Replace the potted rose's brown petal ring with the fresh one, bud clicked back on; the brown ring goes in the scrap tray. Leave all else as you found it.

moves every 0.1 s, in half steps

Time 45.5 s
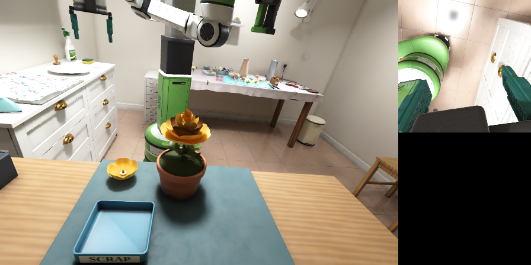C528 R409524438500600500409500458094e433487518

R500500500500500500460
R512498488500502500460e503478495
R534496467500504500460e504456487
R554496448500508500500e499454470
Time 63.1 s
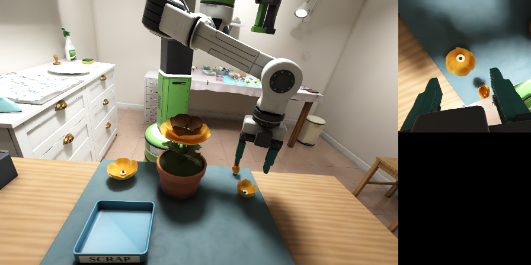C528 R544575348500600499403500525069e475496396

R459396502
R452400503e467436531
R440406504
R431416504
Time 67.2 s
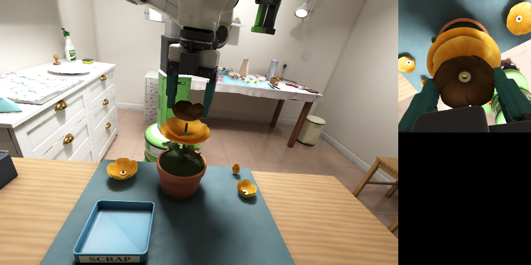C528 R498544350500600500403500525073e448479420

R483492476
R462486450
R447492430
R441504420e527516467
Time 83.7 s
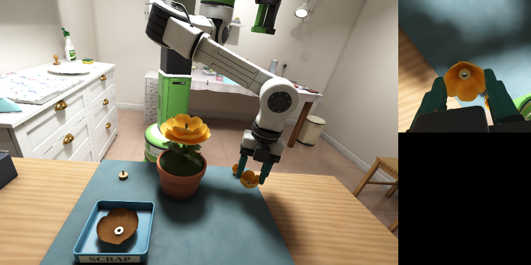C528 R546588348500600500403500525050e478503394

R484474501
R466446501
R453422501e460448523
R452410503e460440527
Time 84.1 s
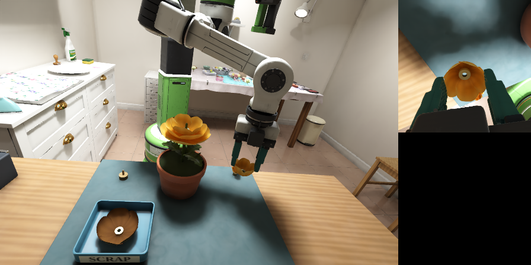C528 R539575348500600500403500526050e472497397

R454400504e464438529
R456400503e467440531
R454400502e472442531
R447404503e469446536
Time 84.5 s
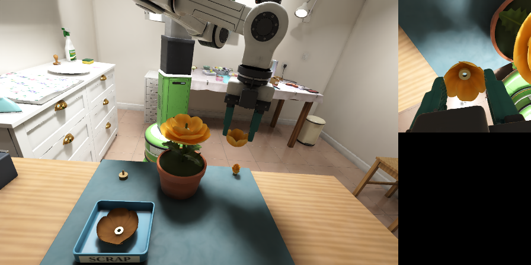C528 R530556349500600500403500525050e465483404

R436414504e465454541
R422430504e458464546
R407456504500500500500e451480550
R400482505e449494549
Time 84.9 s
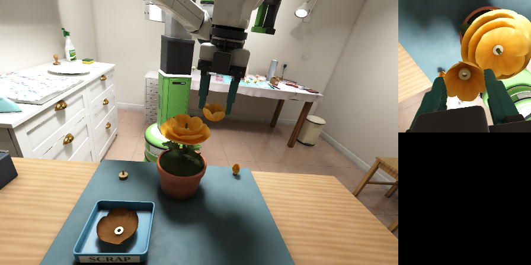C528 R511541350501600500403501525050e456476414

R411502505e455506542
R429512503e467510531
R461512503
hold
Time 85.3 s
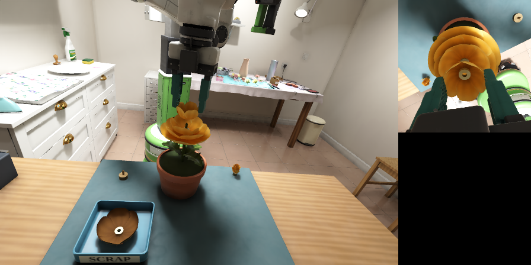C528 R499543351501600500403501525050e448477421

R500500500
hold
R500500500
R500506500
R500514500
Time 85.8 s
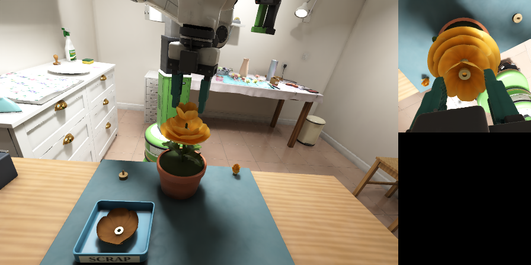C528 R498543351500600500403500525050e448478421

R500518500
R500520500
R500518500
R500518500
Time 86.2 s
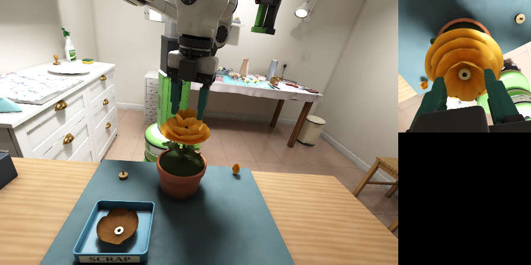C528 R499547351500600500403500525050e448480420

R499516502
R499514502
hold
R500502500
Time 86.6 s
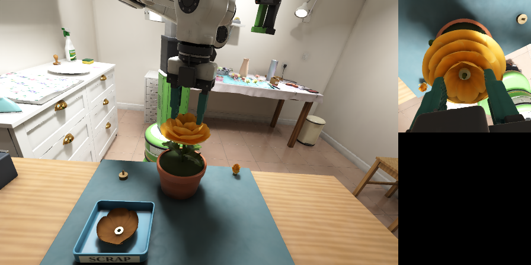C528 R498550351500600500403500525050e448482420

hold
hold
R500502500500500500514
hold
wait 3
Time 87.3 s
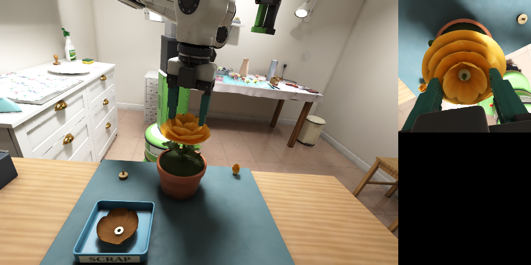C528 R498550351500600500403500525064e448482420

hold
hold
hold
R500474500
R502452501500500500478e506468505
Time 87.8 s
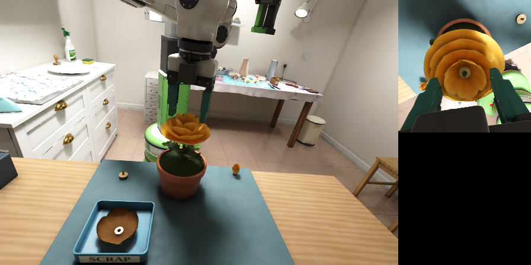C528 R499548351500600500403500525064e448481420

R513444506
R528450511
R556476523
R579504534e523488480
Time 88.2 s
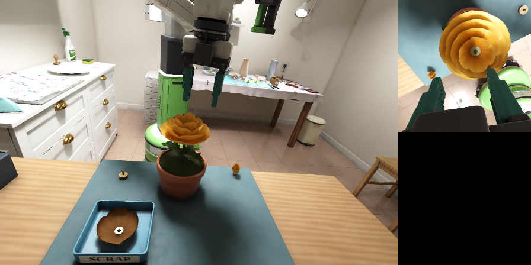C528 R507540354500600500403500525052e450475420

R589528537e527498473
R585544535e527510468
R578558531e528522465
R575564530
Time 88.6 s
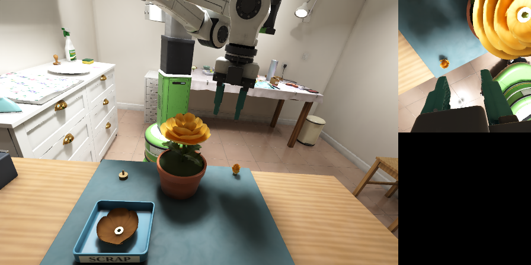C528 R525550361500600500403500526042e456476413

R566572528
R559578524
R551584523e527542467
R544590519
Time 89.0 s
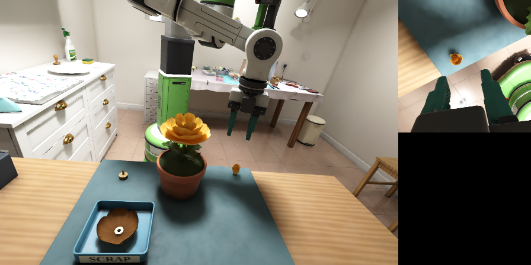C528 R538567366500600500403500525042e463485405

R533594514
R524594510
R513582506
R505566503e512536490
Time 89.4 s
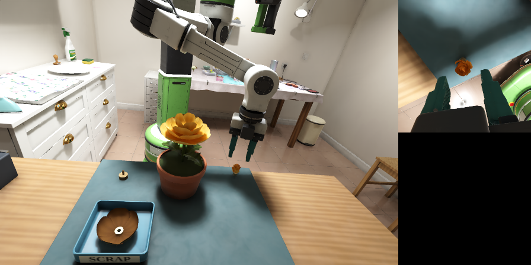C528 R542585368500600500403500525042e467498400

R502536501e509518495
hold
R499500502
hold
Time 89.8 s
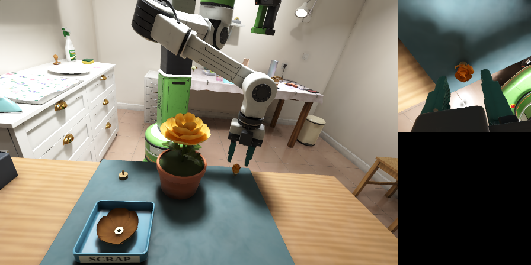C528 R542589368500600500403500525042e468501400

R500504500
R500518500
R499532497
R499532497
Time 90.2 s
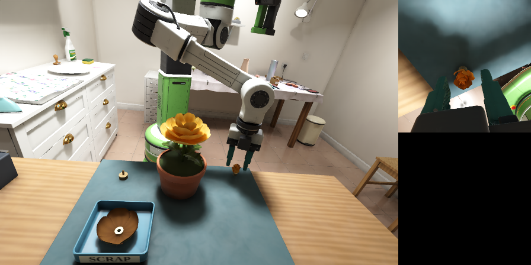C528 R542594368500600500403500525042e468503399

R500522500
R500512500
hold
hold
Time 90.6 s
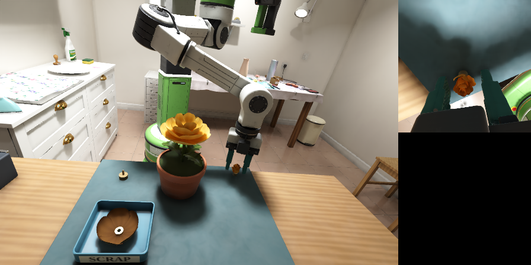C528 R542597368500600500403500525042e468506399

R500498500499500502479
hold
R499498502500500500500
R499500502
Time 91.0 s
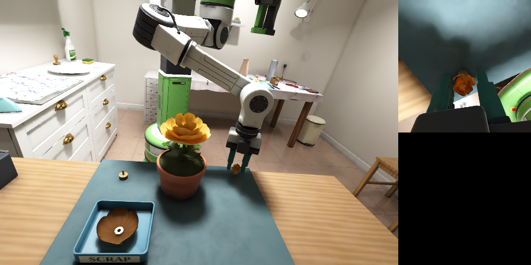C528 R542596368500600500403500525029e468506399

hold
hold
hold
R500500500500500500494
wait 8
R502502501
hold
hold
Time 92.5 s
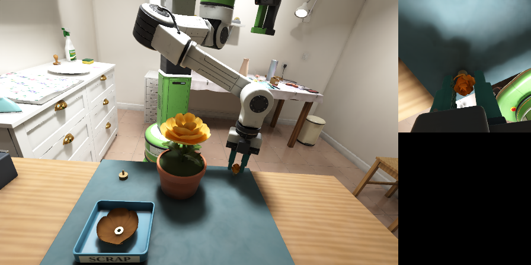C528 R542596368499600500403499525027e469506399

R500490500
R500476500
R500460500
R500454500e494464504
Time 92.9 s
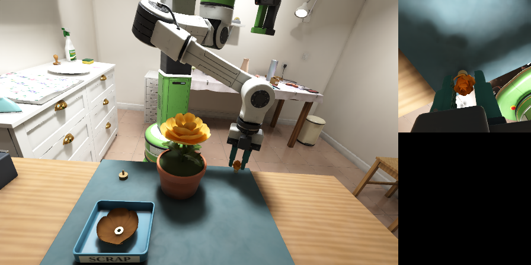C528 R542592368500600500403500525027e468503400

R499468502e496472503
Re500490500
R500500500
hold
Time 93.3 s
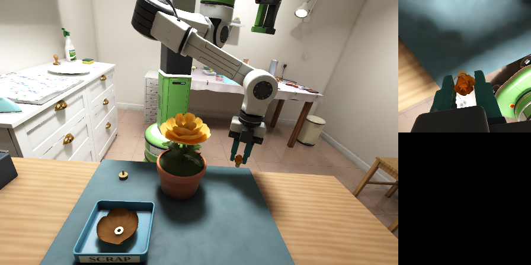C528 R542588368500600500403500525027e468499400

hold
hold
R496472498
R493444496
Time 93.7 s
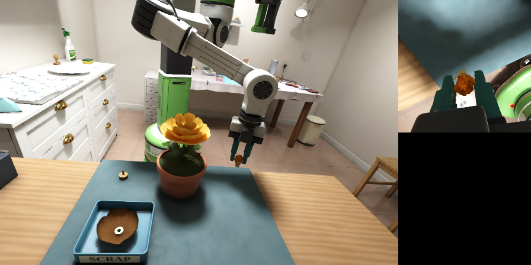C528 R542586368500600500403500525027e467498400

R485422495
R477412493e483436521
R471406490
R467406486
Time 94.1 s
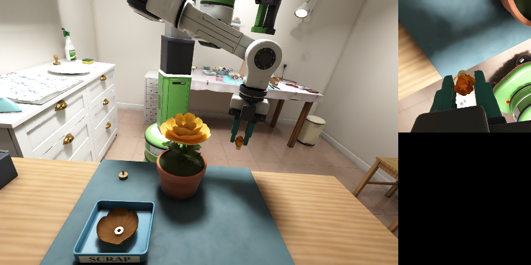C528 R538570367500600499403500525027e463486404

R458410482
R452416481
R445422480e476456535
R438428476e476462535
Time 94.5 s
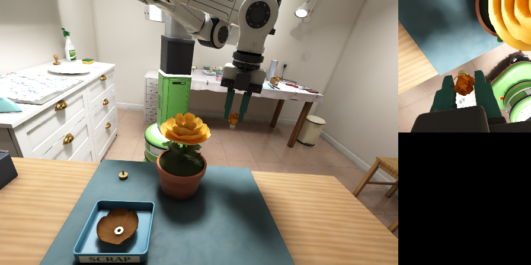C528 R527549362500600500403500525027e458476412

R427440471e474476534
R420456468e473486532
R415474465e473498527
R413490464e476506522
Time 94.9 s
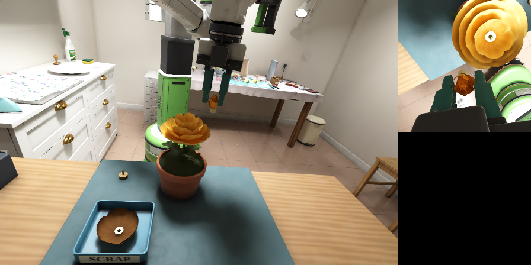C528 R510539355500600500403500525027e452473418

R424504469e479514516
R442510478e483516512
R469510490e493508505
R490504497
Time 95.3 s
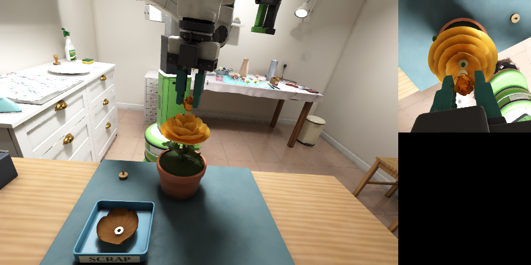C528 R498541350500600500403500525027e449476421

hold
hold
R500508500
R500518500
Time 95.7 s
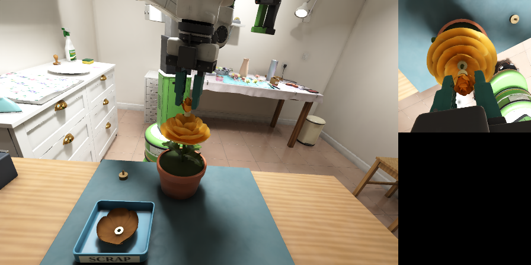C528 R497542350500600500403500525027e449476421

R500522500
R501520498
R500522500
R502522501
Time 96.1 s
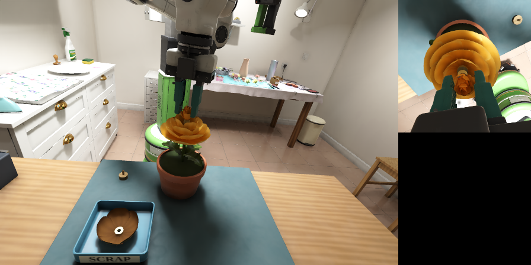C528 R498546350500600500403500525027e448479420

R500518500
R500514500
R500514500
R500516500
hold
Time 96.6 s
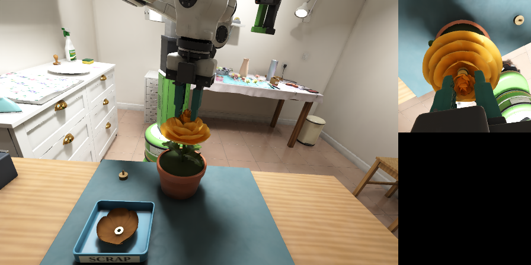C528 R498548350500600500403500525027e448480420

R500516500
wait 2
R500506500
R500496500
R500494500
hold
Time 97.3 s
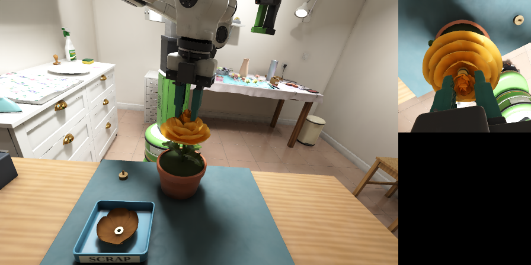C528 R498548350499600500403499525027e448480420

hold
R500500500500500500500
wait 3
R500500500500500500515
hold
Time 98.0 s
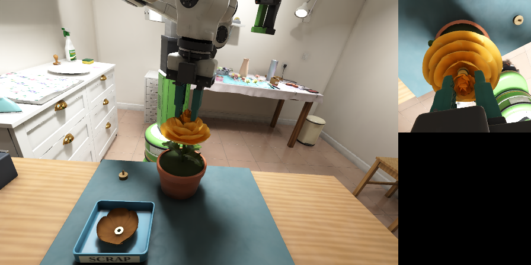C528 R498548350499600500403499525027e448480420

hold
hold
hold
hold
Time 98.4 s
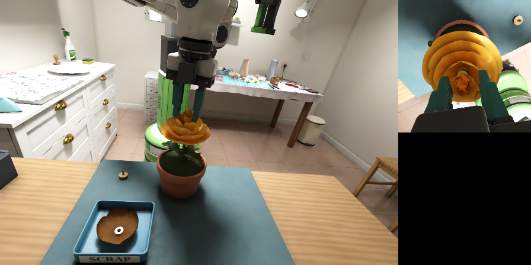C528 R498548350499600500403499525041e448480420

hold
hold
R499488502499500497500
R500462500
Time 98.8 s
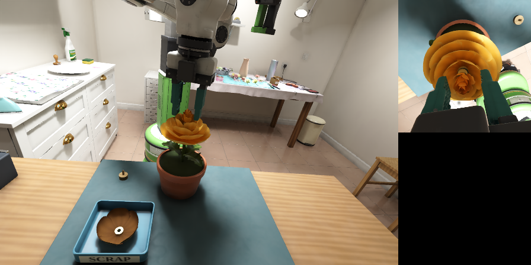C528 R498547350500600500403500525042e448480420

R497436505500500500540
R491418522500500500540
R483418539500500500540e482472538
R476438549500500500540e473490542
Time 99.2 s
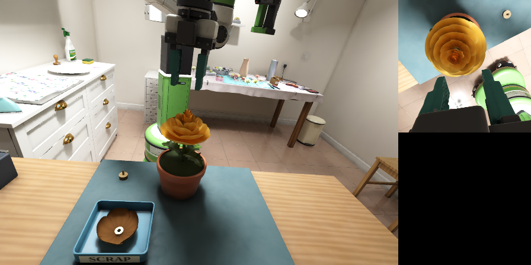C528 R495530356500600499403500525050e446474425

R478466545502500501540
R488486525502500501540
hold
R500500500
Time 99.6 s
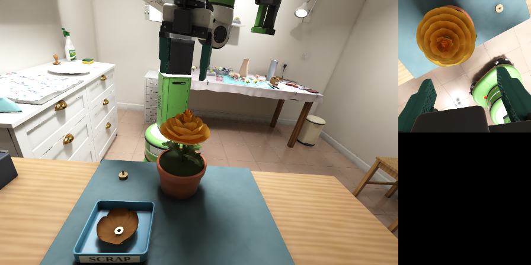C528 R493527360500600500403500525086e443473430

hold
hold
hold
hold
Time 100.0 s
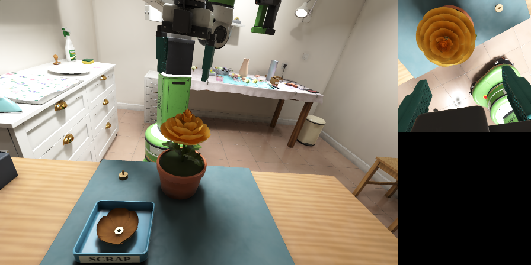C528 R493527360500600500403500525094e443473430

hold
hold
hold
hold
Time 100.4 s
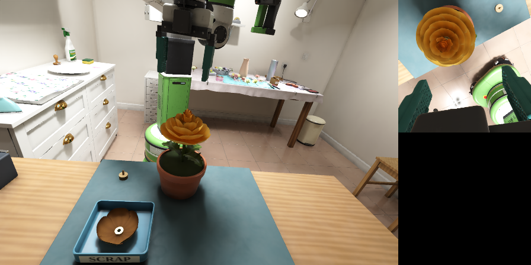C528 R493527360500600500403500525094e443473430

done
